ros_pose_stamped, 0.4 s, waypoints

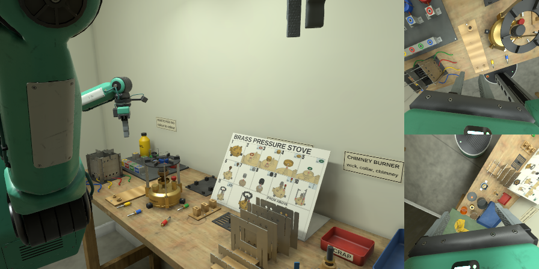R 402 -531 602, 0 0 -100, 65 76 0, 110. L 441 379 276, 0 -1 -100, -38 -93 1, 34. Base. Camera 36 -802 548, 55 80 -23, 82 -57 -4
right_pose: {position: {x: 0.4017, y: -0.5315, z: 0.6022}, orientation: {x: 0.345, y: 0.938, z: -0.001, w: 0.001}}
right_gripper: {position: 0.1100}
left_pose: {position: {x: 0.4409, y: 0.3789, z: 0.2761}, orientation: {x: 0.981, y: -0.193, z: 0.001, w: 0.006}}
left_gripper: {position: 0.0336}
base: {forward: 0.0000, left: 0.0000, turn_left: 0.000}

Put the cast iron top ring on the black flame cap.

finished: true
